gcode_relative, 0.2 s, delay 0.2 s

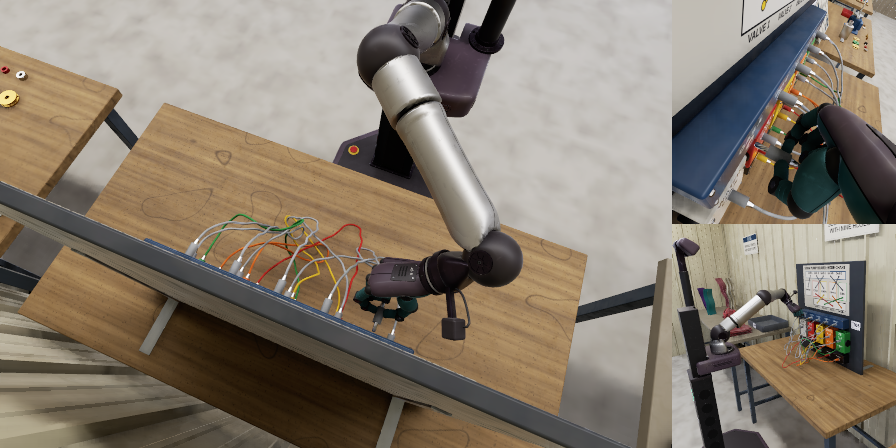R 707 132 296, 34 2 -94, 5 -100 0, 1, tips 20 35 106, 19 57 108, 7 45 63, -10 43 56, -22 42 51. Base. Camera 837 104 998, -34 -14 -93, -38 93 0

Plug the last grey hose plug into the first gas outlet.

G91 G1 X2.0 Y-0.4 Z-0.1 A0.0 B0.0 C0.0 S0.0
